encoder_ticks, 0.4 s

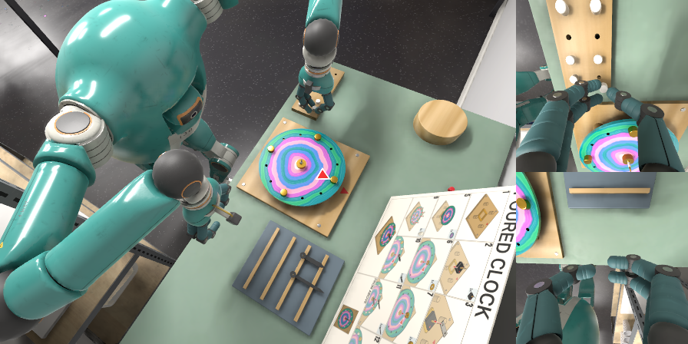R joints 108 88 -58 129 -69 95 -21, 386 -234 974, 1 2 -100, 0 -100 -2, 15, tips 0 -17 130, 12 15 130, -12 16 130. L joints 113 71 -77 119 -81 86 65, 442 168 898, 0 0 -100, 99 -15 0, 6, tips 0 15 145, 12 -9 146, -12 -6 146. Torso joints 389. Base. Camera 605 -329 1594, -27 33 -90, 88 46 -10
3272,3053,1389,3512,1260,3134,1805,15,0,-17,130,12,15,130,-12,16,130,3337,2860,1170,3403,1132,3026,2782,6,0,15,145,12,-9,146,-12,-6,146,389,0,0,2048

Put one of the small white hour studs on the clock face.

3269,3052,1387,3513,1258,3132,1805,15,0,-17,130,12,15,130,-12,16,131,3386,2683,1195,3231,1146,3086,2456,2,0,13,144,12,-7,146,-12,-6,146,390,0,0,2048
